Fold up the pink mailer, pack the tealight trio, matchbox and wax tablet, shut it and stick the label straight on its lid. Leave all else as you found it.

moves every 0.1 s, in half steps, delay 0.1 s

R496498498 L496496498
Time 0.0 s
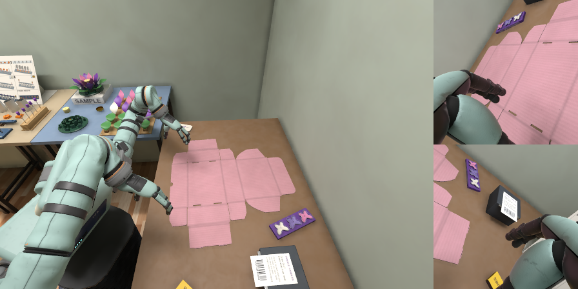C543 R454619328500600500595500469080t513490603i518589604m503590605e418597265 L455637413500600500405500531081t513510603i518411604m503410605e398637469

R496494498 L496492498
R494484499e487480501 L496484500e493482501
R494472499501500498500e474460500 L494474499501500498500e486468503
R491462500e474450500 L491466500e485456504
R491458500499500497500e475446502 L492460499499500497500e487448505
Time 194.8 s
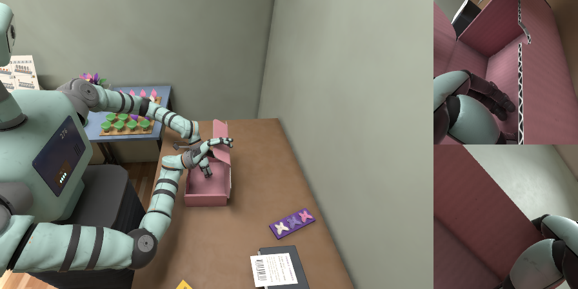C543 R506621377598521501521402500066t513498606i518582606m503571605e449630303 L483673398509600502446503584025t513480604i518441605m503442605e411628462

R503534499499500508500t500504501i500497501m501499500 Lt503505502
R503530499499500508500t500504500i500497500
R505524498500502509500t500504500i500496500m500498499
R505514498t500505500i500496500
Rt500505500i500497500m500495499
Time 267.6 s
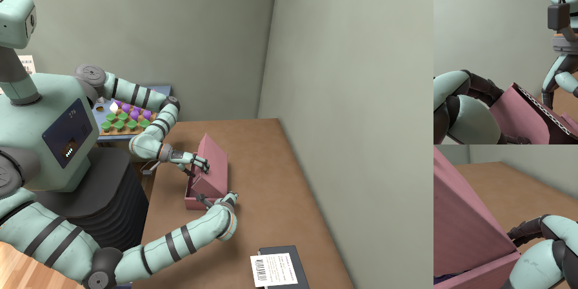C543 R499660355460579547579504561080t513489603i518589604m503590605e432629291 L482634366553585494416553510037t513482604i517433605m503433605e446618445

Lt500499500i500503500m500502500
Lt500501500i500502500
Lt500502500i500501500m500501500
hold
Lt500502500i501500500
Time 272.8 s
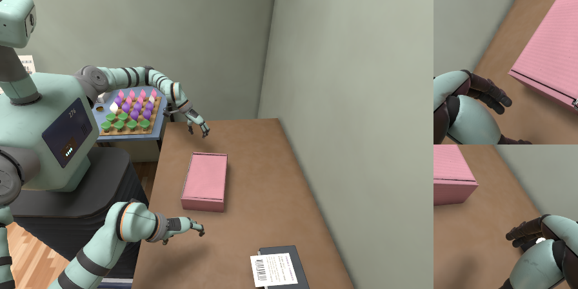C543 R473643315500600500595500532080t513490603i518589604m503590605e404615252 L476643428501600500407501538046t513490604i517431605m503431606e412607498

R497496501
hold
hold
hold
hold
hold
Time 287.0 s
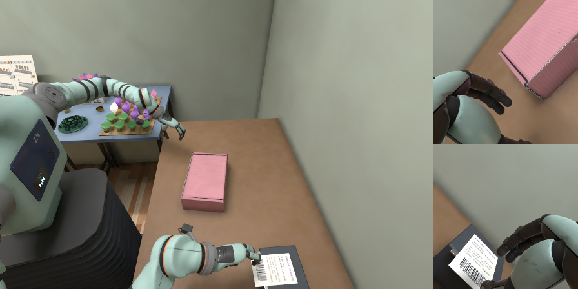C543 R516640298541591503591459508031t513517605i517560605m503561605e428627240 L451643423501600500400501510046t513490604i517431605m503431606e369607472

Rt500499500i501500500m501500500
Rt500505499i500496499m500497500
Rt500502500i500500501m500499500
Rt500505499i500498500
R496514498501500487500t499500500i500502500
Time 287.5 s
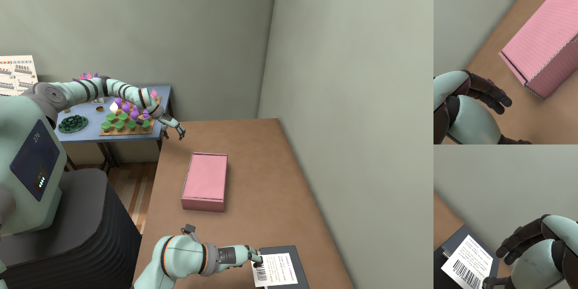C543 R516640298542591503590458507025t513520604i518558606m503559605e428627240 L450643423501600500400501510046t513490604i517431605m503431606e369607472

R492538499503500464500
R487554499505500448500
R486560498505500443500
R498556499504500445500e429574554
R519546502501500452500e460560568
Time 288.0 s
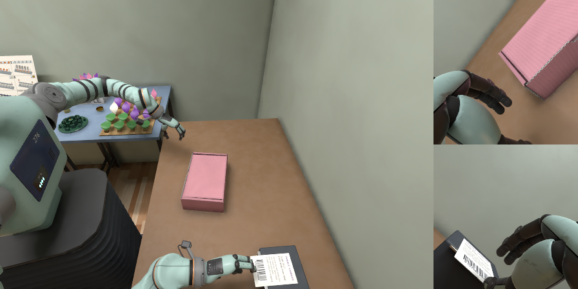C543 R516653297576564506564423504026t512520604i518559605m503559605e410644247 L450643423501600500400501510046t513490604i517431605m503431606e369607472

R533534505501500468500
R539518506
R532502503t500504500i500496500m500496500
hold
Ri500496500m500496500
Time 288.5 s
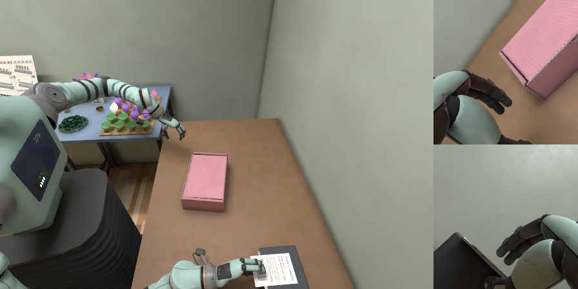C543 R525657298585553506553415503021t512522604i518557605m503556605e412649257 L451643423501600500400501510046t513490604i517431605m503431606e369607472

Rt500503500i500496500m500495500
Rt500503500i500496500
Rt500503500i500496500m500495500
Rt500503500i500496500m500495500
Rt500503500i500496500m500495500
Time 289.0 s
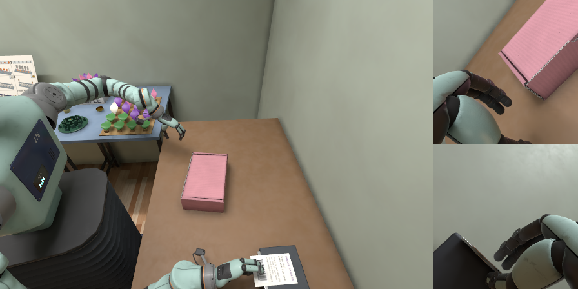C543 R524657298585553506553415503011t513526604i518551605m503550605e412649257 L450643423501600500400501510046t513490604i517431605m503431606e369607472

Rt500503500i500496500m500495500
Rt500503500i500496500m500495500
Rt500504500i500496500m500495500
Ri500495500
Rt500499500m500499499
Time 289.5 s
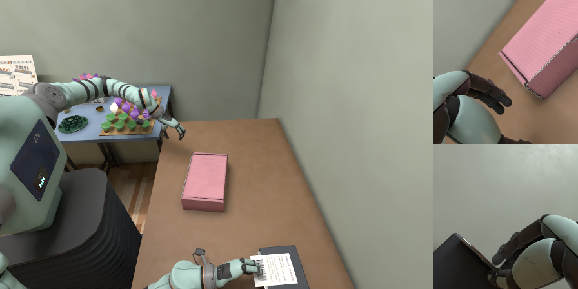C543 R524657298585553506553415503002t513530605i518545605m503545606e412649257 L450643423501600500400501510046t513490604i517431605m503431606e369607472

Rt501511496i499494497m501495497
Rt503523490i499488493m501491495
Rt504530484i499483490m501489494
Rt503526486m500488493
Ri498483491m500487493
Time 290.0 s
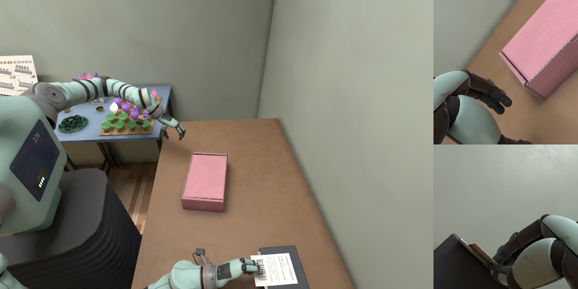C543 R524656298585552506552415503000t513535603i517543604m507545606e412649257 L450643423501600500400501510046t513490604i517431605m503431606e369607472

Rt503524487m498486492
hold
hold
R493492497
R486480496
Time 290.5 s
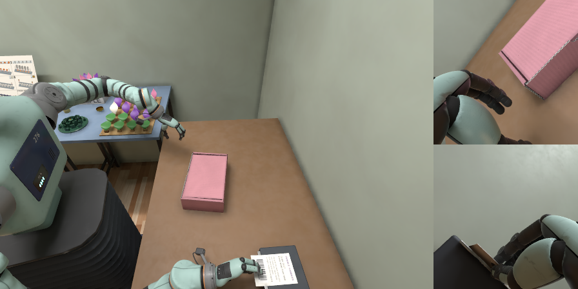C543 R524656298585553506552415503000t512535603i517543604m502544605e412649256 L450643423501600500400501510046t513490604i517431605m503431606e369607472

R475462498
R466446498m502489494
R468444497
R468446497e496484470
R460448496
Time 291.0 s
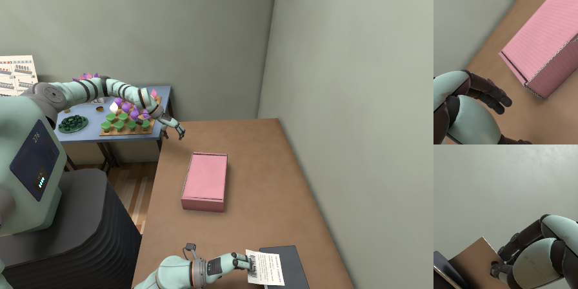C543 R516643298585553506553415503000t513535603i517543604m502541604e409647249 L450643423501600500400501510046t513490604i517431605m503431606e369607472

R448446495
R439440495
R437442503
R444460543498502504500e500508511
R454480587496502509500e523526553
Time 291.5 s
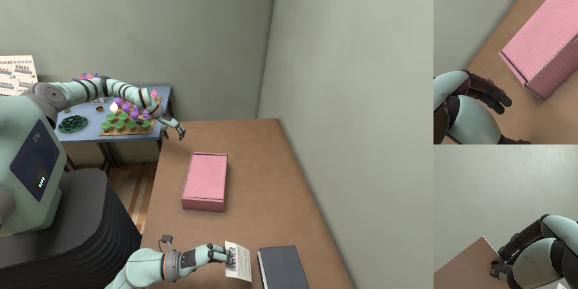C543 R501630301584554505554416503000t513535603i517543604m502541604e404645244 L450643423501600500400501510046t513490604i517431605m503431606e369607472

R460488607494502513500e528538586
R459488609494504513500e525538603
R458486608494504513500t502523488i499483490m502491495e521532612
R458488608496504514500e516526618
R466490609496502514500e522512616
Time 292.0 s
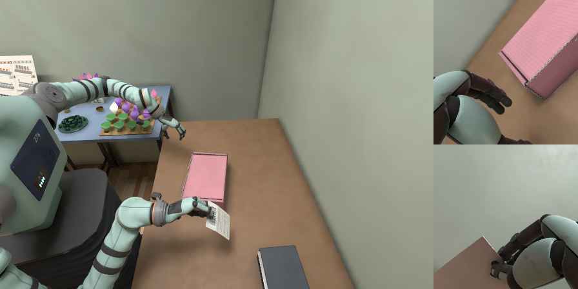C543 R490628331576565499564424505000t513535603i517543604m503541604e409655273 L450643423501600500400501510046t513490604i517431605m503431606e369607472

R478492610496502514500e546492601 L503496497500504500500t500497500i500503500m500503500
R495498611496502514500e563474591 L530498487500520500500t500495500i500505500m500505500
R513504610497502512500e550470596 L556502476500538500500m500505500
R522504610498502510500e530468602 L569502471500548500500t500496500i500505500m500506500
R519504611498502510500e533458595 L569500471501550498500t500496500i500504500
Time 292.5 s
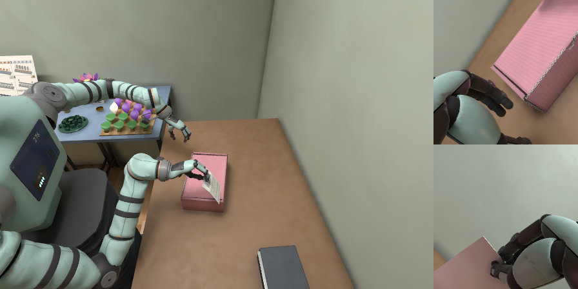C543 R490629363569573494573432506000t513535603i517543604m503541604e421649301 L461644419500600500406500534036t513485605i517436605m503436606e379609468

R518506610e552442575 L567500470501548498500t500496500m500502500
R517508601e560436559 L567500470501548498500t500499500m500501500
R509522559e541458526 L569500471501550498500t500497500i500502500m500502500
R500536515e519486495 L569502471501550498500t499500500i501500500m500501500
R488532497e503504488 L568500469501548498500
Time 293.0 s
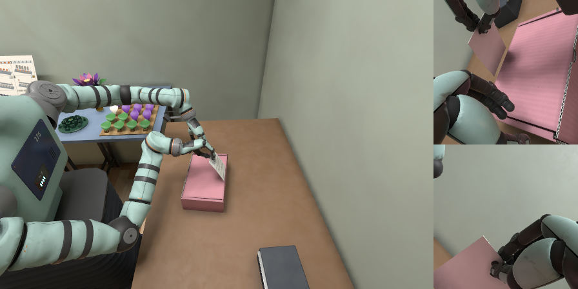C543 R492635384567574493574433506000t513535603i517543604m503541605e431637314 L481645413500600500432500574029t513482605i517440605m503440606e399611456

R476522496e492510494 L567498470501548498500i500499500
R470518498t501523488m501490494e493508495 L568500473501548498500
R469520502e498504495 L561500474501544498500
R469528502e491508496 L537500481501526498500
R469532502m499491494e484512497
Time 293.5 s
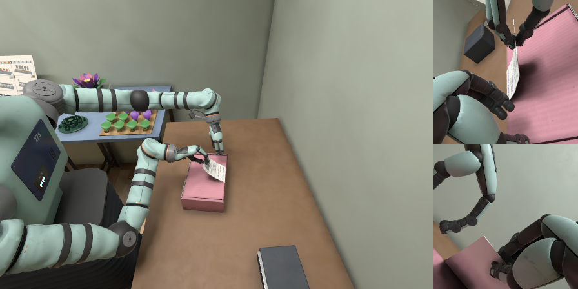C543 R485642384567574494574433506000t513535603i517542604m506541604e429640312 L498646406500600499466501594030t512482605i518439605m503440606e420605436

R467536501e488510497
R470536500e496506494
R485522500e501500498
R496506498
hold
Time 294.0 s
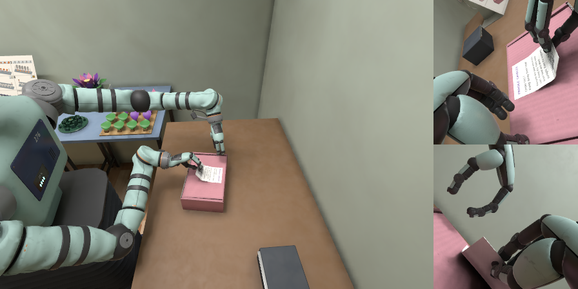C543 R479650385567574494574433506000t513535603i517542604m502541604e427642311 L498646406500600500466501594030t512482605i517439605m503440606e420605436

hold
hold
hold
L497494497
R500496496
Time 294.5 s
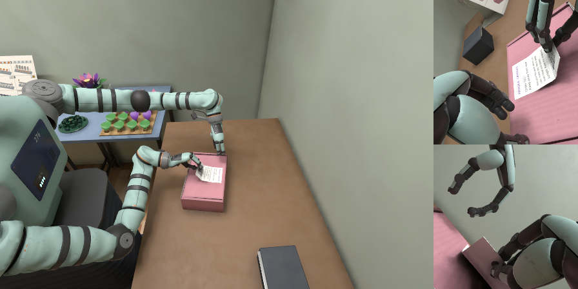C543 R479650385567574494575434506000t513535603i517542604m502541604e427642311 L498646406500600500466501594030t512482605i517439605m503440606e420605436

hold
hold
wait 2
R496506498 L491502455
R494514498 L487512414502502501500
R493516497 L486530411
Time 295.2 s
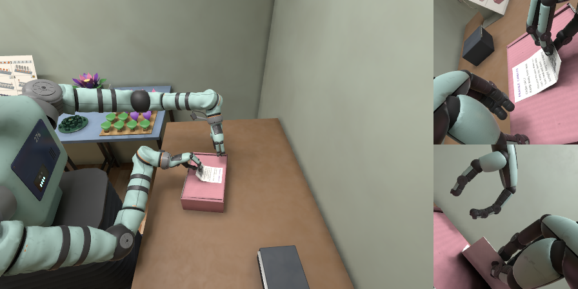C543 R479651385567574494575434506000t513535603i517542604m502541604e426642311 L497647400500600500466500594030t512482605i517439605m503440606e420607434

R493514497 L490544428
L494540458
Rt500518492i499487494m502492496 L497530488
R501502498t500506498i500496498m501498499 L499516497
Rt500500499i500501500m500501500 L497512501m500498501
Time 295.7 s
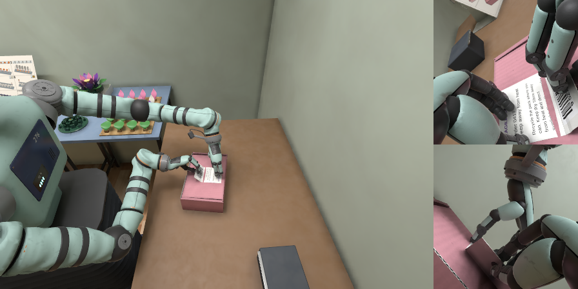C543 R478653384567574494574433506000t513534603i518542604m502541604e426643311 L495655387501600500467500594029t512482605i517440605m503441605e420612429

Rt500499500i499502500m500502500
Rt500499500i500502500m499502500 Lt501499500i501499501m501497501
Rt500498500i500502500m499503500 Lm501496501
Rt500494500i500506500m499507500
Rt499488501i500510501m500511501
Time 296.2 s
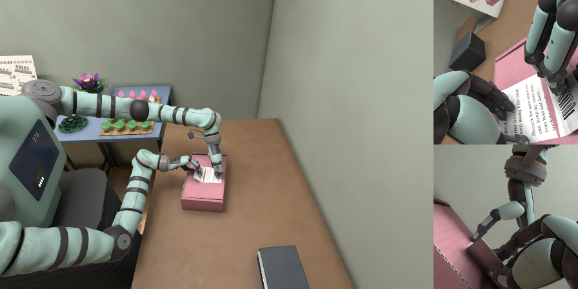C543 R478654384567574494574434506000t513533603i518545604m501544604e426643311 L495655387501600499467501594030t512483605i518440605m504441605e420612429

Rt499487501m501510501 Lm500496502
Rt499488501
R496498498t499491501m502503500 Li501498501
R485500500t499491501m502501500 Lm500496502
R471502501e495502502
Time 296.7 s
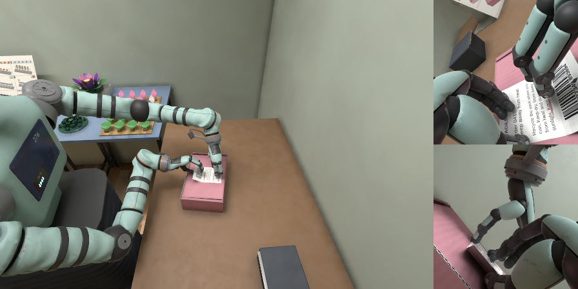C543 R478654384567574494574433506018t514524603i518555605m502555605e425643311 L495655387501600499467501594030t513483605i518440605m504440605e420612429

R459502504t498489502e498500504 Lm499495502
R454500506t498487502e496502505 Lt500498500
R454500506t498485502e492504508 Li499496501m499494502
R453494503t499479502i500504500m500504500e491504505 Li499495501
R454470480t499470501i500509500m500509500e490510487
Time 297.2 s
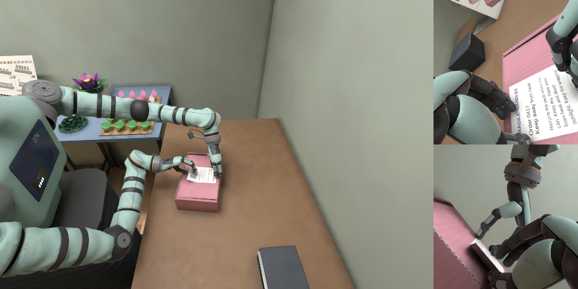C543 R469654385567574494574433506016t512526603i518555605m504555605e424644311 L495655387500600499467501594029t514482605i519441605m504440605e420612429

R471450451t501466498i500514500m500514500 Li498495501
R485446428t501471495i500513500m500513500 Li498495501
R496452420t501496499i500509500 Lt499501500
R502460414t502510501e508510436
R506466411t501514503e511506430 L497514501
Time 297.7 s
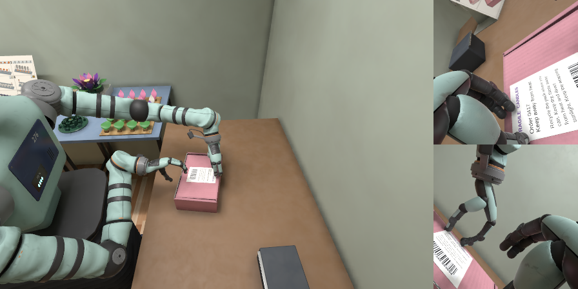C543 R462642369566575495575434506065t513493602i518571605m503571605e424648297 L495655387501600499467501594029t513481605i518440605m503438605e420612429

R506468411t501510501e505504428 L481514505
R505468417t499505500e503502434 L460514507t500501500i499495501
R500478450 L447516506m500499501
R496490483t499501500 L442516508i500498500m501501501
L441518509i501499500
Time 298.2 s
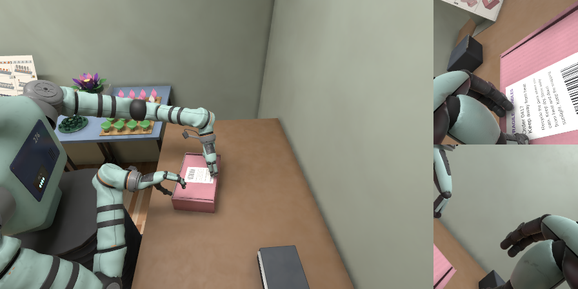C543 R464636351566575495575434506053t513506604i518572605m503572605e425648284 L488655387502600499466502594034t513482605i516436606m502435606e413616438

L441518509i502500500m502504500
R500498500 L441518509i502501500m502505500
L444518508i501502500m502506500
L463518506t500496499i501503499m501503499
Lt501491498i501506499m500504499
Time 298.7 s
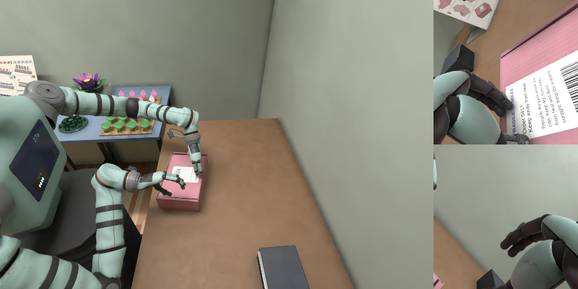C543 R464636351567574494575434506052t513506604i518572605m503572605e425648284 L474655388502600499466502594034t513483605i516437605m503435606e404619447

Lt501486497i501509499m500505499
Lt502484496i501511498m501507499
Lm501506499
Lt501487497i501509499
Lt501490498i500502500m501506500
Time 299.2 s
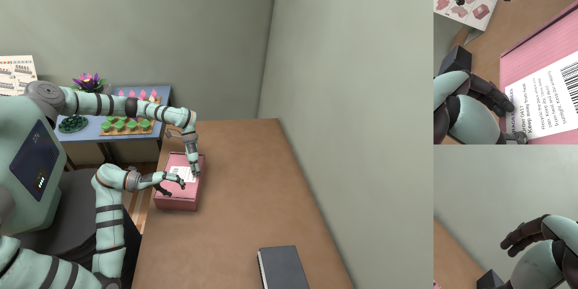C543 R464636351567574494574434506052t513506604i518572605m503572605e425648284 L473655389501600499467501594025t512478603i518446603m503434604e404619447

R500498500 L495516502t501492499i500498501m501506500
Lt501495499i500497501m501506500
R500498500 Lt501497500i500496501m501505501
Lt501499500i500495501
Lt501500500i500494501m501504501
R500498500 L495494507t501502500i500493501m501502500
L496452514t500510501i500487502m501496501
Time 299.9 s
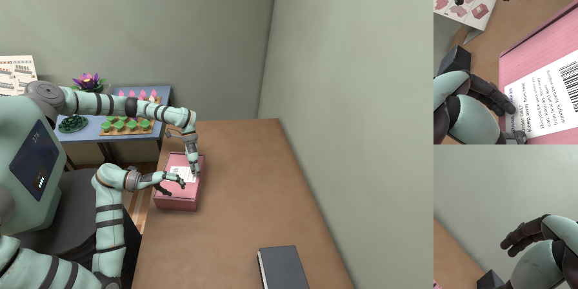C543 R464636351567574494575434506052t513506604i518572605m503572605e425648284 L473655389501600500467500594027t513478604i518441605m503435605e404619447

L498426534t500519501i500483501m501488501
L497438568t500520500i500484500m500486500
L496458590t500514500
L496468599
L498476600m500499500
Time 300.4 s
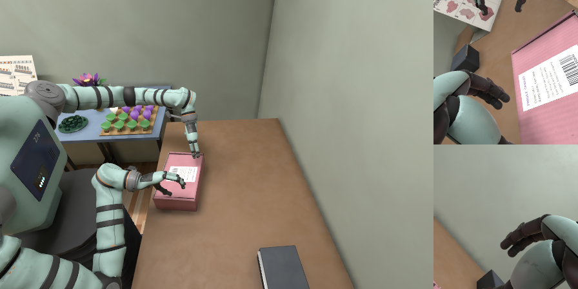C543 R464636351567574494574434506052t513506604i518572605m503572605e425648284 L473641409500600500467500594065t513499605i518422605m503421605e400609457

L498478600i500499500
L500482576
L499490532
L498494506
hold
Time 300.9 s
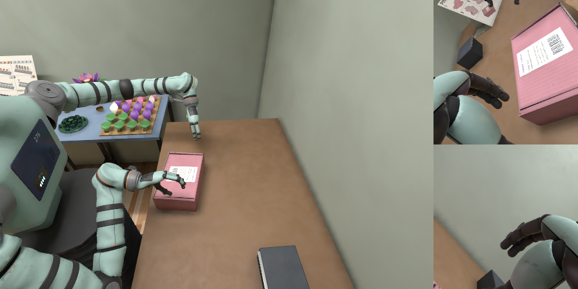C543 R464636351567574494575434506052t513506604i518572605m503572605e425648284 L472638425500600500467500594066t513500605i518421605m503421605e397605461

hold
hold
L499498497
L500500496
hold
hold
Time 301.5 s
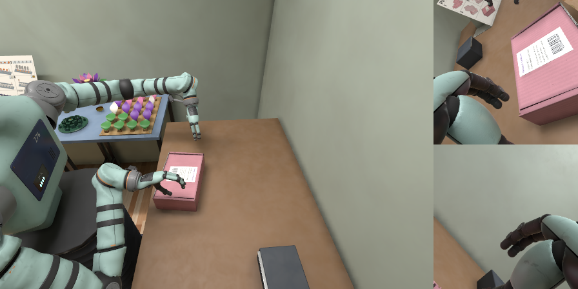C543 R464636351567574494575434506052t513506604i518572605m503572605e425648284 L473638425500600500467500594066t513500605i518421605m503421605e397605461

hold
L492502468500488500500t500496500i500505500m500505500
L486506437500474500500t500490500i500510500
L484508427500470500500i500504500m500505500
L482508427500472500500t500497500i500504500m500505500
L482508427498472499500t500498500i500503500m500505500
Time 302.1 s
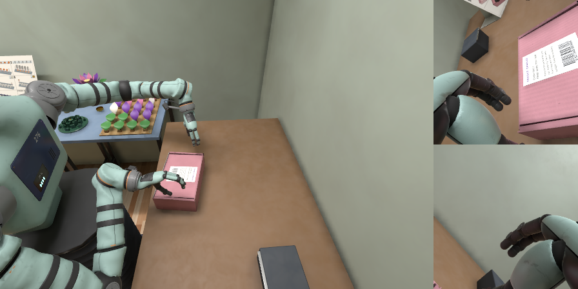C543 R464636351567574494575434506052t513506604i518572605m503572605e425648284 L470640412500600501450499587052t513492605i518428606m503426605e395608461

L484508427498472499500t500497500m500501500
L484508427498472499500t500500499i500501500m500502500e509520484
L483508429500472500500t500498500i500502500m500502500e513522480
L485512430500472500500t501492499i500507499m500505499
L485520435498476499500t500499500i500500499m500501500
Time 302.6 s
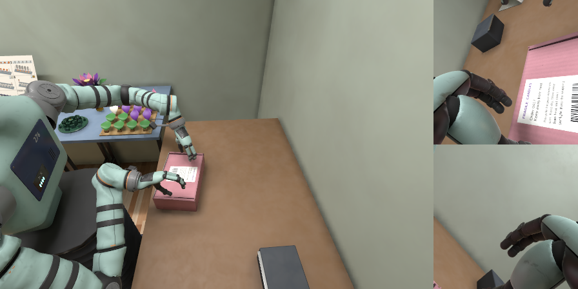C543 R464636351567574494575434506052t513506604i518572605m503572605e425648284 L466643392500600500429499570046t513490604i518432606m503431605e398612457

L489540456500488500500t500502500i500498500
L492556477500496500500
L495552491m500499500
L498538499t500501500
L498518499
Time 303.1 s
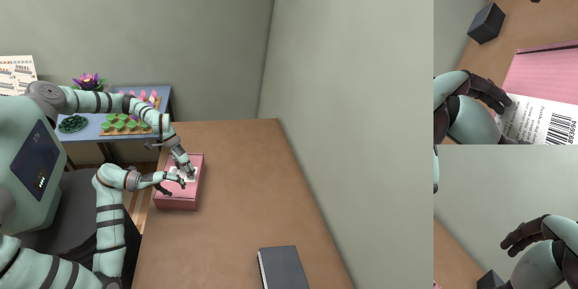C543 R464636351567574494575434506052t513506604i518572605m503572605e425648284 L464655384500600500423500563046t513490604i518431605m503432605e397620452

L497510501
L498498499
L496486500m501499501
L484486502
L471494501
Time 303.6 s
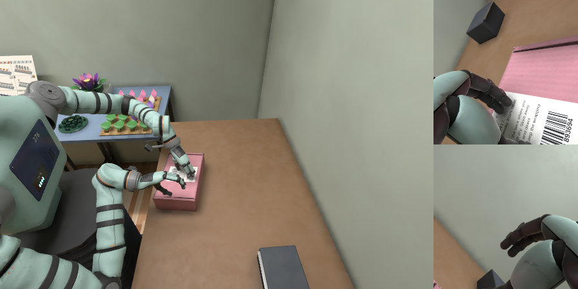C543 R464636351567574494575434506052t513506604i518572605m503572605e425648284 L464654384500600500423500563047t513490604i518431605m504431605e396620453

L476508500
L489518500
L498514499
L500510500
L500496500m500500501
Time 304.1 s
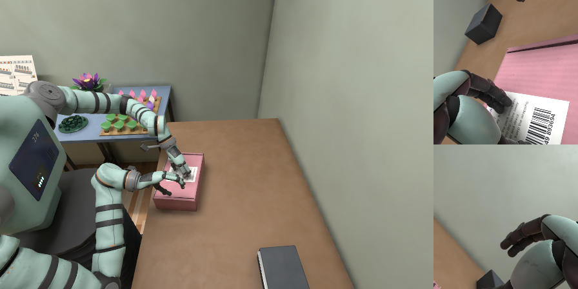C543 R464636351567574494574434506052t513506604i518572605m503572605e425648284 L460655384501600499423502563047t513490604i517431605m504431605e394621454

L496484500
L485486500
L471494501
L476508500
L491520500
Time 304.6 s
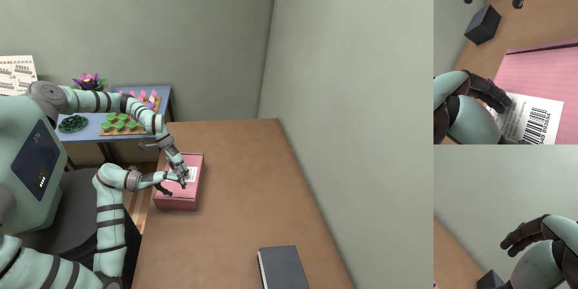C543 R464636351567574494575434506052t513506604i518572605m503572605e425648284 L457654385500600500423500564047t513490604i518431605m504431606e392620456

L499514497
hold
hold
hold
hold
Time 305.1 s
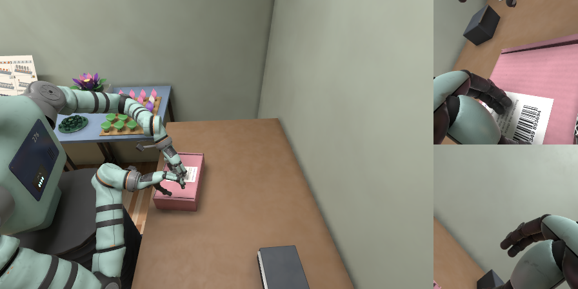C543 R464636351567574494575434506052t513506604i518572605m503572605e425648284 L456656385501600499423502563046t513490604i517432605m503432605e391621456

hold
L499502502i501498500m500498501
L499466508t500506500i501492500m500492501
R500496496t500498500i500503500m500503500 L502428520t500511500i501485500m500485501
R499494482t500492500i500508500m500508500 L506426551t500513500i500487500m500486500e495450531
R497490466t500489500i500511500m500511500 L509446580m500492499
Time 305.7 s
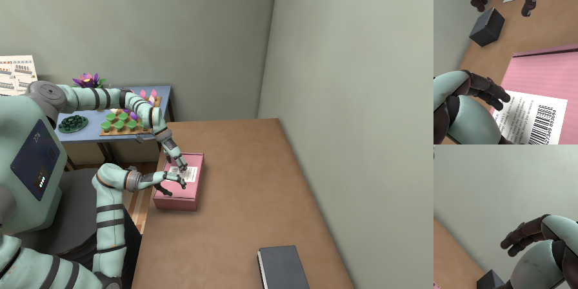C543 R464636349567574494575434506058t513504604i518575605m503575605e425648282 L457645391500600500423500563068t513499605i519418605m504419606e392613460

R498488460i500508500 L511462596i499498500
R500488459 L512470599
R500490459 L513474601
R500490459 L515474602i500501500
R502490460e504490460 L513474600
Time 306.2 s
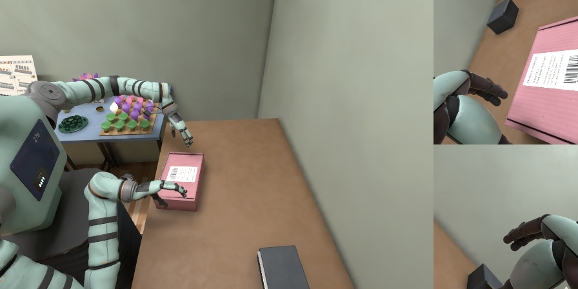C543 R465633338567574494575434506075t513495604i518583605m503583605e424648272 L461637419500600499423500564075t513504604i518417605m504416605e381603470

R501490461e505488463 L512474592
R500492476 L507482555
L502494516
R499498497
hold
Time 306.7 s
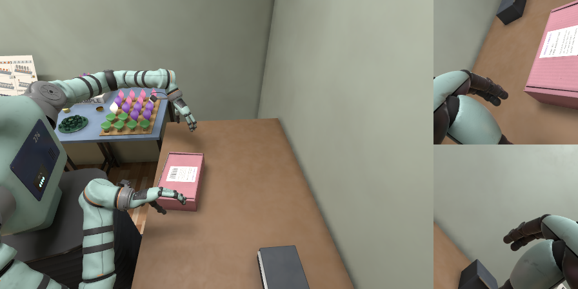C543 R465632333567574494575434506075t513495604i518583605m503583605e425646267 L463634432500600499423500564075t513504604i518417605m504416605e378600471

L497496497
hold
R497498497
hold
hold
R499498497 L493504466502508501500t500497500i500503500m500503500
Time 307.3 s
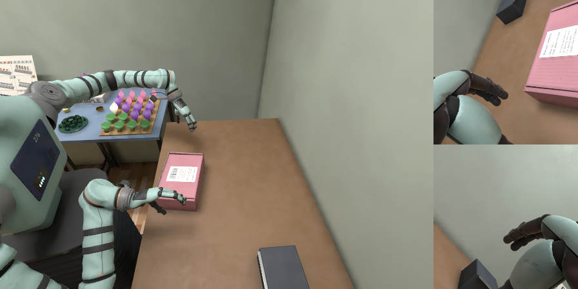C543 R465632333567574494575434506075t513495604i518583605m503583605e424646267 L462633432500600500423500564075t513504604i518417605m504416605e378599471

L486512433504516502500t500491500i500508500m500509500
L482514420504518502500t500488500i500512500m500513500
L482514420503518503500t500488500i500511500m500513500e529524482
L483514423503518503500t500488500i500511500m500512500
L483514423501518503500t500497500i500501500m500501500
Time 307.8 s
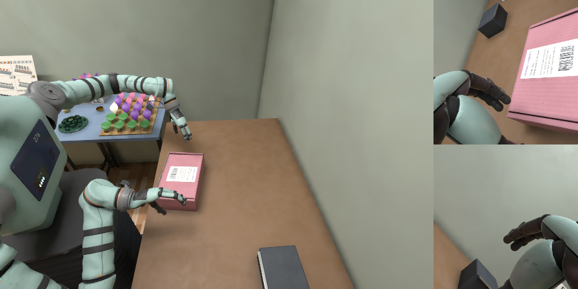C543 R465632333567574494575434506075t513495604i518583605m503583605e424646267 L459638414498600503433496574049t513492605i518430605m504430605e385604468

L482514425501520503500t500491499i500505499m500502499
L482516425504518502500t500498500i500503500m500503500
L484522426504516502500t500498500m500502500
L484528432501514503500t501492499i500507499m500505500
L489546456499508502500t500499500i500501500m500500501
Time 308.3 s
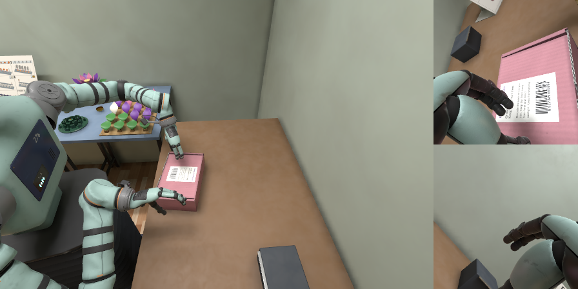C543 R465632333567574494575434506075t513495604i518583605m503583605e424646267 L455644394496600506446493584037t513485604i518436605m504435605e394610461

L494562480t500501500m500501500
L496554494
L496536498
L498518499
Lm500499501
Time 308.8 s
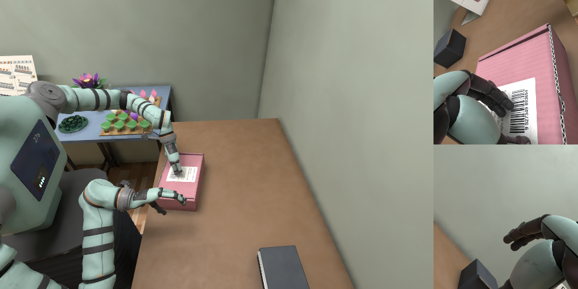C543 R465632333567574494574434506075t513495604i518583605m503583605e424646266 L454655389496600505448494585034t513485604i517438605m504437604e393617458

Li501498501
Li501497501
L497508501i501496501
L497496503m500497502
L493484501i501495501e502496501
